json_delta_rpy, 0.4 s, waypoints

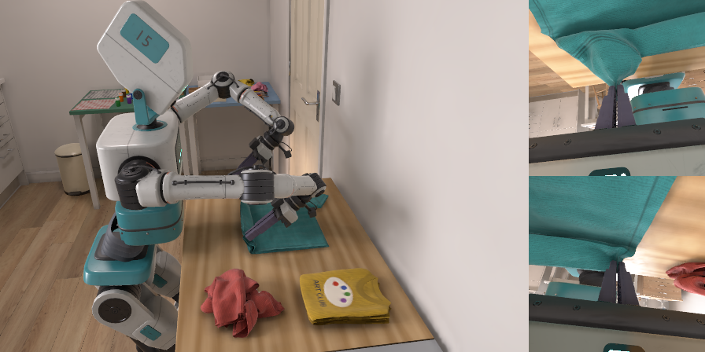R 348 -111 53, -78 1 -63, -1 -100 0, 4. L 325 170 131, -71 1 -71, -2 -100 0, 4. Base. Camera 253 -1233 795, 11 90 -43, 99 -14 -2

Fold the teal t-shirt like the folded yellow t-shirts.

{"right": {"position": {"x": -5.9, "y": 0.8, "z": 2.0}, "rotation": {"roll": 0.1, "pitch": -0.2, "yaw": 0.0}, "grip": 0.00}, "left": {"position": {"x": -20.4, "y": -1.2, "z": 2.0}, "grip": 0.00}, "base": {"forward": -1.0, "left": 0.0, "turn_left": 0.0}}
